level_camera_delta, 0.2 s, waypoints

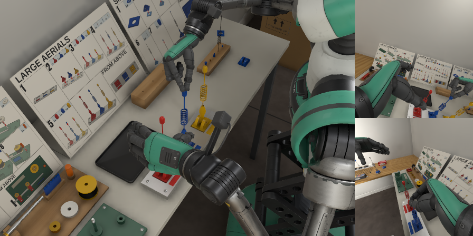R 14 805 806, 17 74 -65, -95 -5 -31, 0, tips 15 41 125, 17 52 126, 6 44 74, -10 40 66, -21 39 59. L -33 710 575, -4 57 82, 98 17 -6, 96, tips 15 12 123, 21 -106 124, 4 -106 125, -13 -107 122, -28 -104 102. Base. Camera 1081, 0 76 65, 100 0 0

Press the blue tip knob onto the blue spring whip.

R500509500500500500500t500506498i501493498m500500498r500500497l501500497 L500500500 B500500500
